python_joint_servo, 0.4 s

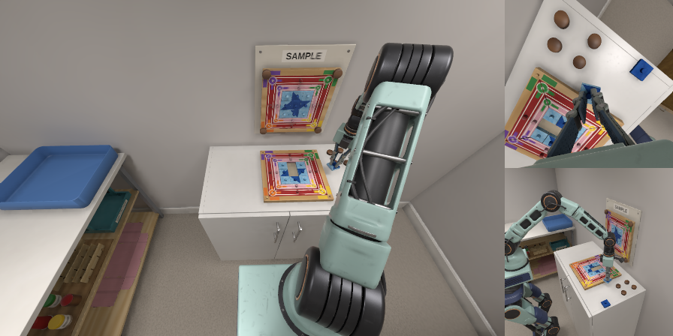R joints 23 47 -6 85 7 48 8, 539 -255 882, 1 0 -100, -63 -77 -1, 12. Torso joints 378. Base. Camera -3 133 1509, 63 -1 -77, -2 -100 0
arm.servo_j([0.395, 0.824, -0.109, 1.490, 0.116, 0.830, 0.141])
arm.gripper.move(0.012)
torso.move(0.378)
base.move(0.000, 0.000, 0.000)

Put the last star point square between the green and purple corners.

arm.servo_j([0.210, 0.806, -0.240, 1.548, 0.241, 0.808, 0.677])
arm.gripper.move(0.000)
